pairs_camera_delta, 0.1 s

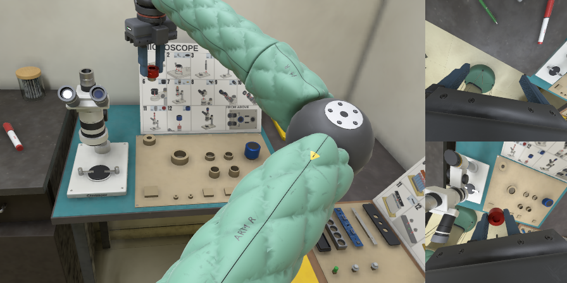R -148 -176 833, -11 80 60, 75 -33 57, 32. L -618 -56 697, -9 80 59, 90 -19 40, 110. Camera 680, 10 -80 -59

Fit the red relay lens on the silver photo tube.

R: position x=-38 y=-13 z=-27 rotation rx=-0.7 ry=+6.6 rz=+5.4 grip=-10 | L: position x=-1 y=+0 z=+0 rotation rx=+0.0 ry=+0.0 rz=+0.0
